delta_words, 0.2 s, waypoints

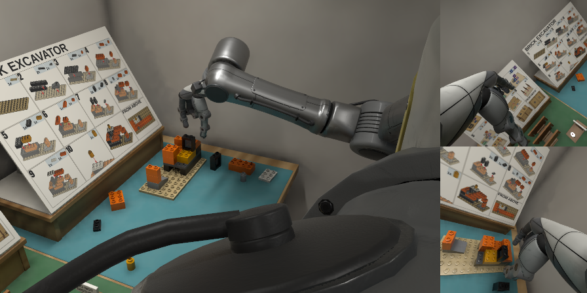R -69 465 905, -3 100 2, -65 -3 76, 33, tips 13 17 134, 16 85 136, 7 47 80, -11 43 71. L -341 211 405, 0 100 0, 77 0 -63, 104, tips 9 10 133, 25 -112 135, 6 -113 135, -11 -113 131. Base. Camera 581, 0 50 87, 100 0 0

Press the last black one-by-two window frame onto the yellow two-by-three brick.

R right 7 down 1 near 1 tipaway 1 cw 9t500500500i500500500m500500500r500500499 L right 0 B500500500
